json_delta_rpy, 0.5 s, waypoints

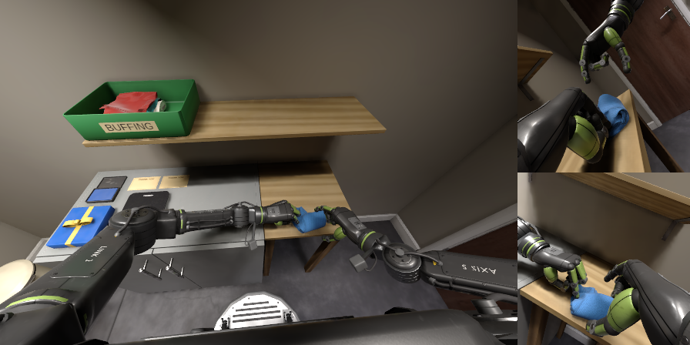R 340 -236 901, 34 37 -87, 91 10 40, 51, tips 15 2 124, 15 92 125, 6 44 74, -10 40 66, -22 40 59. L 388 -173 826, 5 -66 -75, -4 75 -66, 0, tips 21 -44 80, 17 -49 125, 6 -43 74, -10 -40 66, -22 -38 60. Base. Camera 101 -9 1441, 67 -5 -74, -8 -100 0

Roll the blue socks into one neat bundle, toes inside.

{"right": {"position": {"x": -24.5, "y": 6.0, "z": -21.5}, "rotation": {"roll": -0.9, "pitch": -14.4, "yaw": -5.3}, "grip": 0.61, "thumb": {"thumb_x": -0.1, "thumb_y": -5.3, "thumb_z": 0.0}, "index": {"index_x": -0.1, "index_y": 5.3, "index_z": 0.0}, "middle": {"middle_x": 0.0, "middle_y": 0.0, "middle_z": -0.2}, "ring": {"ring_x": 0.0, "ring_y": 0.1, "ring_z": -0.7}, "little": {"little_x": 0.3, "little_y": 0.1, "little_z": -0.4}}, "left": {"position": {"x": 0.1, "y": 0.0, "z": -0.2}, "thumb": {"thumb_x": 0.5, "thumb_y": -0.7, "thumb_z": 0.5}, "index": {"index_x": 0.3, "index_y": 0.0, "index_z": 0.4}, "middle": {"middle_x": -0.1, "middle_y": -0.2, "middle_z": -0.3}, "ring": {"ring_x": 0.0, "ring_y": -0.1, "ring_z": 0.2}, "little": {"little_x": 0.1, "little_y": 0.0, "little_z": -0.1}}, "base": {"forward": 0.0, "left": -0.1, "turn_left": 0.0}}
